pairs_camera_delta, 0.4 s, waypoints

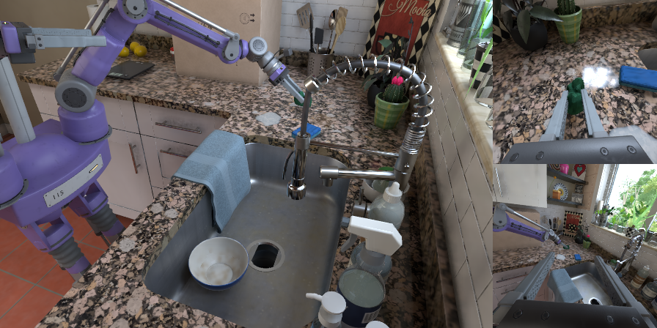R -290 -237 604, 78 -22 58, 61 41 -67, 80. L 203 -240 1169, 71 69 14, -36 53 -77, 24. Camera 722, 0 -82 -57

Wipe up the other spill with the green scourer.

R: position x=+0 y=+0 z=+1 rotation rx=+0.0 ry=-0.1 rz=+0.2 | L: position x=-73 y=+7 z=-4 rotation rx=+0.0 ry=-0.4 rz=-0.3 grip=-4
